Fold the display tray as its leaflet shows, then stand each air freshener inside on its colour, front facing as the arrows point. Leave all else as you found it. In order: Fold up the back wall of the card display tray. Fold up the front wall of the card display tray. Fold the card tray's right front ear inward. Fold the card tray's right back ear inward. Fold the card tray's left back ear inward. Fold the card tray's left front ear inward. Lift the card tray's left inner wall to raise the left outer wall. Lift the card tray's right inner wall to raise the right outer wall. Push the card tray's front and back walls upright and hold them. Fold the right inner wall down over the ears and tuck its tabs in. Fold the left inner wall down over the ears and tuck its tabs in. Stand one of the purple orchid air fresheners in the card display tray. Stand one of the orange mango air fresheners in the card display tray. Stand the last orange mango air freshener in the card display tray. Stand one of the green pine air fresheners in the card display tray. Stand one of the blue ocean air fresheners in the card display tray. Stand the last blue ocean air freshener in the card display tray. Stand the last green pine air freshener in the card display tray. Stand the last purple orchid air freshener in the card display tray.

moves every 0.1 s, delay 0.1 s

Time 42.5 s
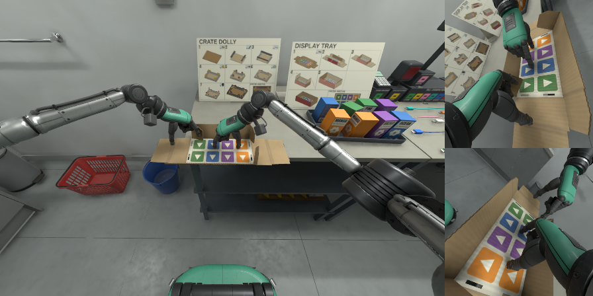C547 R505603347501600506400501501052t514502625i514595626m506544568r490541560l478540555e580567283 L466596353500600500411500454060t515505625i516403626m506457574r490460566l479461559e397541278 E500538

Ri501502500 L493501491i499498500e489496491
Rt501496500m500500502r500500502 L477501477e475494478
Rm500500502l500500501 L466501479
Rr500500502l500500501 L461501484i499501500
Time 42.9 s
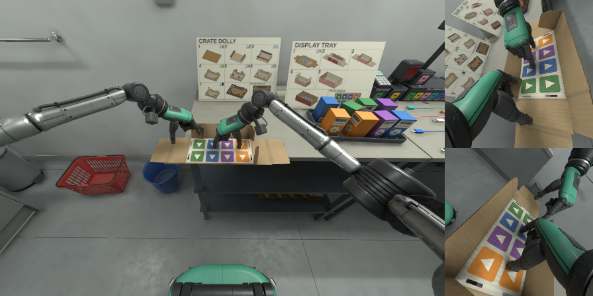C547 R505603347501600506400501502056t515499625i514596626m506543571r490541563l479539557e580567283 L461596350500600500411500454061t515505625i516400626m506457574r490460566l479461559e391539272 E500538

Rt500499500i501500500 L460501483
Rt500502500i501497500m500500499r500500499 L461500479
Rt500504500i501496500m500500497r500500497l500501498 L462501474
Ri501496501 L467502469
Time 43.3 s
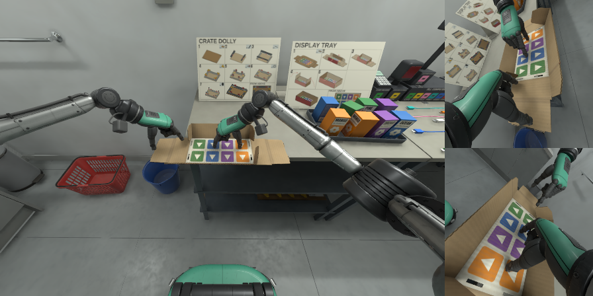C547 R505603347500600506400500501057t515498625i514596626m506544572r490541564l479539558e580567283 L445596341500600500411500454061t515505625i515401626m506457574r490460566l479461559e381539258 E500538

Rt500503500i501498501m500500497r500500497l500500498 L474501464
Rt500502501i501499501l500500499 L483501459
Rt500501500r500501500 L492500456
Rt500499500i501500500m500500501r500500501l501500501 L499501455
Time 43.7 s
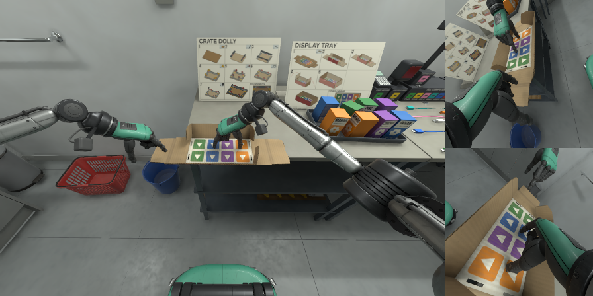C547 R505603347500600506400500502057t515498625i514596626m506544568r490541561l478540555e580567283 L436596325500600501411500454061t515505625i515401626m506457574r490460566l479461559e374536241 E500538

Rt500501500m500500502r500500502 L504501455
Ri501499500 L513501465
Rt501500500i501500500 L525500481
Rm500500501 L526500506
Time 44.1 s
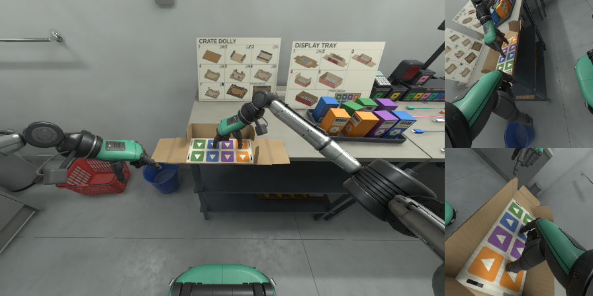C547 R505603347500600506400500502057t514498625i514596626m506544570r490541562l479540556e580567283 L439596308500600501411500454061t515505625i515401626m506457574r490460566l479461559e372533231 E500538

Rt501499500i501501500r500500501l500500501 L515501532
Rm500500501 L505502545e509507539
Rm500500501r500500501 L505501542e511504537
Rm500500501r500500501l500500501 L512500533
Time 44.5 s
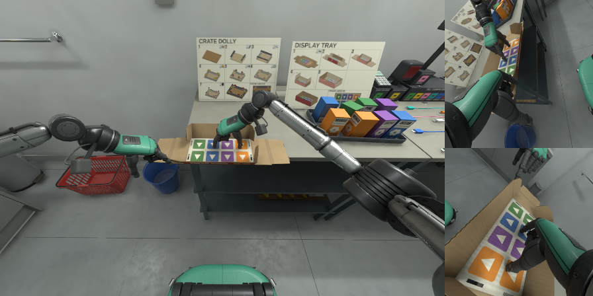C547 R505603347500600506400500501058t515497625i514596626m506544571r490541563l479540557e580567282 L445596320500600500411500454060t515505625i515402626m506457574r490460566l479461559e376536246 E500538

Ri501502500m500500501 L521501526
Rt500499500m500500501 L528501519i500499499
Rm500500501r500500501 L533501510i500498499
L534501499
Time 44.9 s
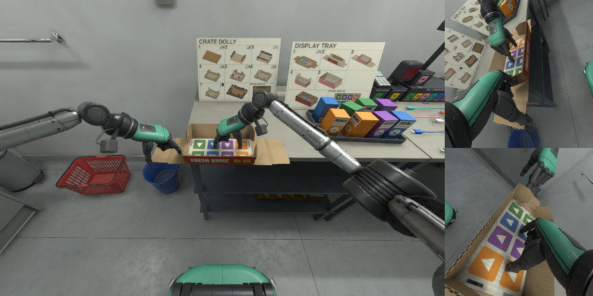C547 R505603347500600506400500502057t515498625i514596626m506543572r490541564l479540558e580567283 L454596329500600500411500454059t515505625i515405626m506457574r490460566l479461559e380539257 E500538

Rt501500500i501500500 L531500488i500496499
Rt500501500i501499500m500500499r500500499l500500499 L524500480i500497499
Rt500502500m500500498r500500498 L516501476i500497499
Rt500501500m500500497l500500498 L505501488
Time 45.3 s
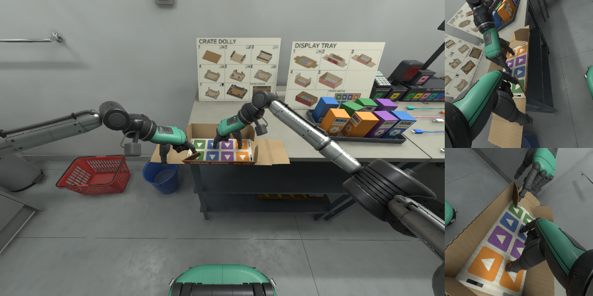C547 R505603347500600506400500502057t515498625i514596626m506544572r490541564l478540558e580567283 L466596323500600500411500454061t515505625i515401625m506457574r490460566l479461559e381539259 E500538

Ri501499500 L492501513
Rt501500500i501500500l501500500 L479501527i500501500e502496504
Rm500500501 L468502525e498495497
Rt500499500i501501500r500500501 L462500509i500502501e491497483
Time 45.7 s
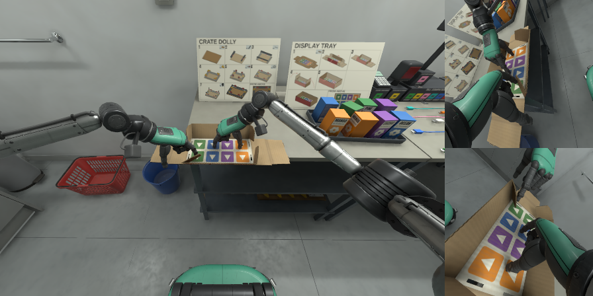C547 R505603347500600506400500502058t515497625i514596626m506544570r490541563l479540557e580567282 L461596327500600500411500454061t515505625i515400624m506457574r490460566l479461559e381538258 E500538

Rm500500502l500500501 L462499489e485497469
L467497470
L475495458
Rm500500501r500500501l500500501 L483495463503505502500
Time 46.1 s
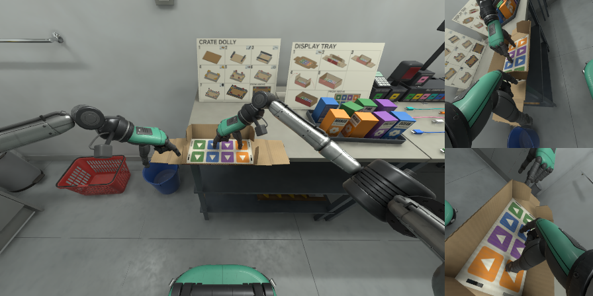C547 R505604347500600506400500502058t515497625i514596626m506543572r491541564l479540558e580567283 L447595321500600500411500454061t515505625i515401625m506457574r490460566l479461559e375536243 E500538

L489498480509514506500
Rm500500501 L492501495513521510500
Rt501498500 L493502503515524511500
Ri501502500 L491502505516524511500
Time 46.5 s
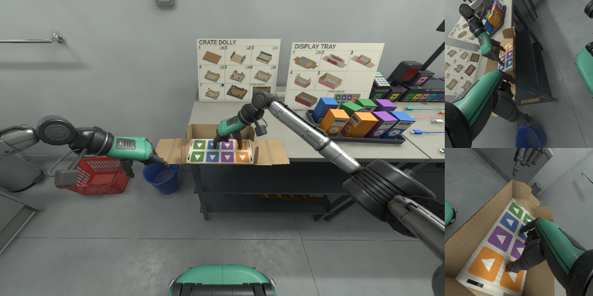C547 R505604347500600506400500502058t515497625i514596626m506543573r491541565l479540558e580567283 L442594313492598516404496473061t515505625i515401625m506457574r490460566l479461559e373534236 E500538

L490502506517524511500
L489503507517524511500
Ri501501500 L490503508517524511500
Rt500500499i501500500 L490504508516524511500
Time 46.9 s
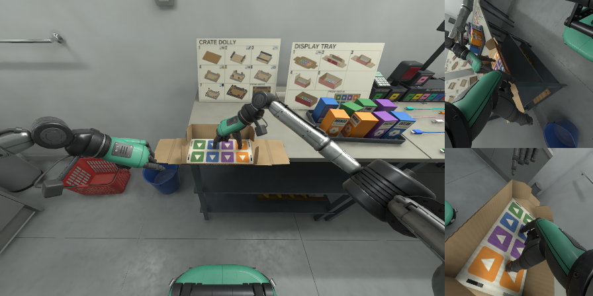C547 R505604347500600506400500502058t515497625i514596626m506543573r491541565l479540558e580567283 L437595316487590542402483505061t515505625i515401625m506457574r490460566l479461559e372534233 E500538

Rt500501500i501499500m500500499r500500499l500500499 L489504507516524511500
Rm500500498 L489505507517524511500
Ri501500500r499500498 L491507507517524511500
Rt501500500 L491511509514521509500
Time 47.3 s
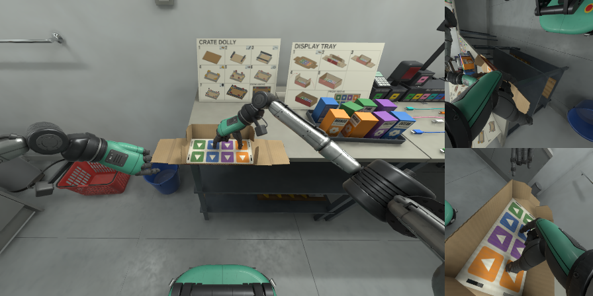C547 R505604347500600506400500502058t515497625i514596625m506544571r491541564l478540558e580567283 L433596320492575566412464531061t515505625i515401625m506457574r490460566l479461559e372533230 E500538

Ri501501500r499500500 L491517513511516507500
Rt500499500m500500501r500500501 L493523515507510504500
L497526515
Rl501500501 L499523512
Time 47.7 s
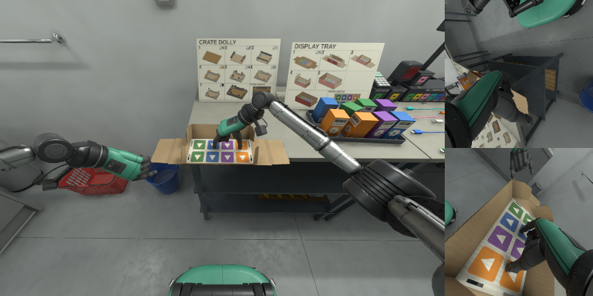C547 R505604347500600506400500502058t515497625i514596625m506543571r490541564l478540557e580567283 L430603325501564577423451542061t515505625i515401625m506457574r490460566l479461559e372535233 E500538

Rm500500501r500500501 L500515508
L500508504
hold
hold
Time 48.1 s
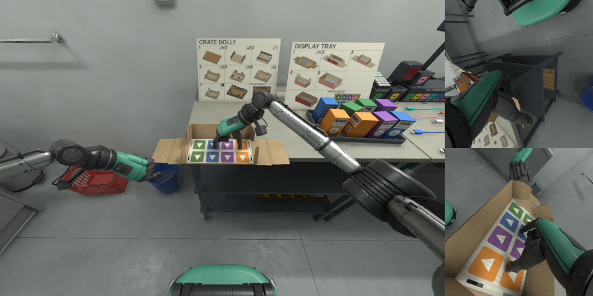C547 R505604347500600506400500502058t515497625i514596625m506543572r490541565l479540558e580567283 L430608327501564577423451542061t515505625i515401625m506457574r490460566l479461559e373537236 E500538

Ri501502500m500500501 L500501501
hold
L500501508
L500501519499500501500
L501500526
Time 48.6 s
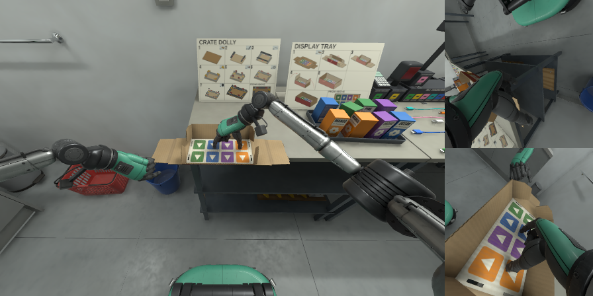C547 R505604347500600506400500502058t515498625i514596626m506543573r490541565l479540558e580567283 L430608330501565576424451542061t515505625i515401625m506457574r490460566l479461559e374538238 E500538

L500497524e504501518
L499488516
L498475508
L501467502
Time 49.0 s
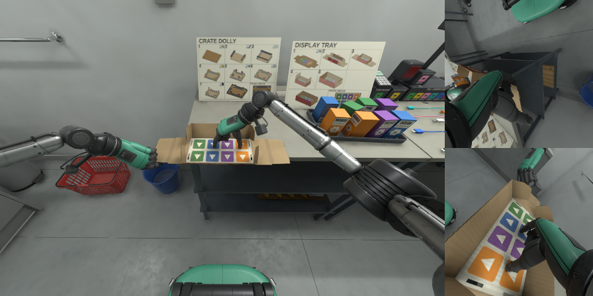C547 R505603347500600506400500502058t515497625i514596626m506543573r490541565l479540558e580567282 L430603336500565576424451542061t515505625i515401625m506457574r490460566l479461559e374537242 E500538

L505463502
L510463502
L515465502i500501500
L522468501500501500500
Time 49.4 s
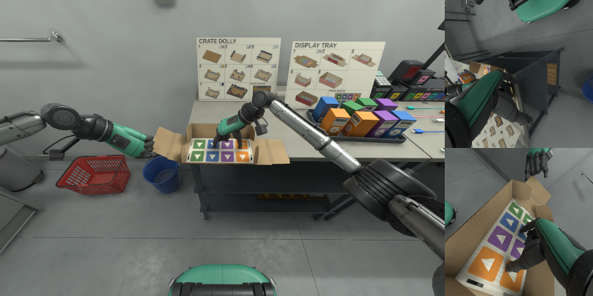C547 R505603347500600506400500502058t515497625i514596626m506543573r490541565l479540558e580567283 L434587336500565576424451542061t515505625i516401625m506457574r490460566l479461559e374535242 E500538

L527471501
L532475502500500500500
L536481502i498500500m500500501
L538489502i497500500
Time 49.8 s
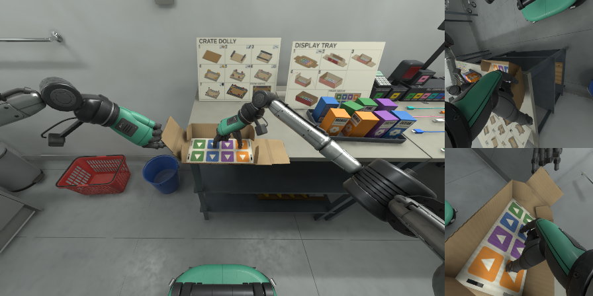C547 R505603347500600506400500502058t515497625i514596626m506543573r490541565l479540558e580567283 L447576336501565576424450542060t515505625i516402626m506457574r490460566l479461559e377534250 E500538

L537496501e511497524
L534502501
L532505501
L528509500m500500499
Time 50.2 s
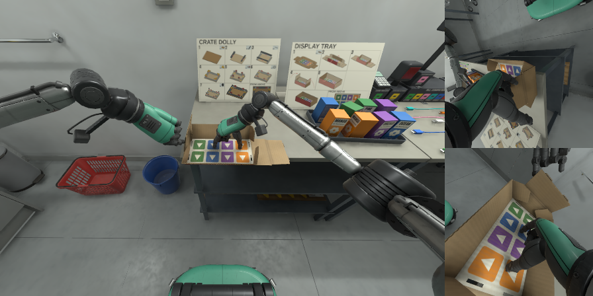C547 R505604347500600506400500502058t515497625i514596626m506543573r490541565l479540558e580567283 L461576337500565576424450542060t515505625i515404626m506457575r490460566l479461559e381534259 E500538

L523510501i499497499
L508505501i499495499
L486497502i499493498
L465493502i499493498
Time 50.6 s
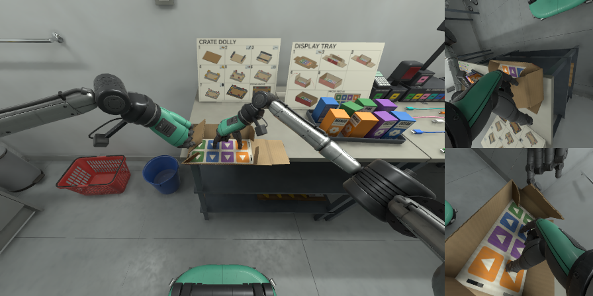C547 R505604347500600506400500502058t515497625i514596626m506543573r490541565l479540558e580567282 L464577336501565576424451542060t515505625i514404626m506457574r490460566l479461559e382534261 E500538

L453495503i500494498
L450503503
L451514503i501498500
R502501500 L460520493i501501501
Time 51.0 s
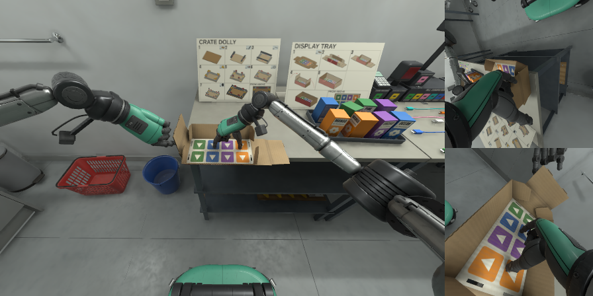C547 R505604347500600506400500502058t515497625i514596626m506543573r490541565l479540558e580567283 L445578337501564576424451542063t515505625i514398624m506457574r490460566l479461559e376534248 E500538

R502481500 L473518477i501503501
R502461500i501500500 L497508471496496498500
R503447499t500498499i500501500m500500501r500500501l500500501 L522498480489489494500
R513455491502500500500e516484502 L542491493483483491500i500501500e509500533
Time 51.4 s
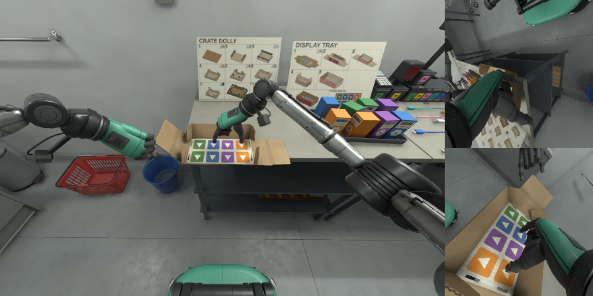C547 R506590346502600506400502502060t515496625i515598625m506543574r490541565l479540559e581562285 L442582327498569572419457540061t515505625i515401625m506457574r490460566l479461559e374534240 E500538

R529470481507500500500e536493486 L551488503480481489500e515499546
R544485470511500500500e553501469 L554487506480480489500
R551492462513500500500 L554486505480480489500
R554497458513500500500 L552488504480480489500
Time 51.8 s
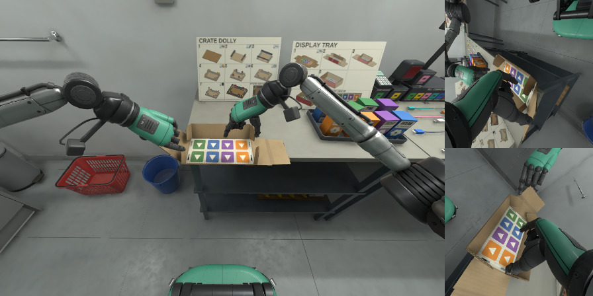C547 R521581335502598520400501502062t514495624i515599625m506543574r490541566l479539559e600561273 L463578327494587548405480524061t515505625i515402625m506457574r490460566l479461559e381533258 E500538

R555499458514500500500 L550488506481479488500
R554503462514498499500 L546495514481482490500
R553507467514496497500 L541503524482488494500e536501539
R545510476515492494500 L533513534484493497500e541504538
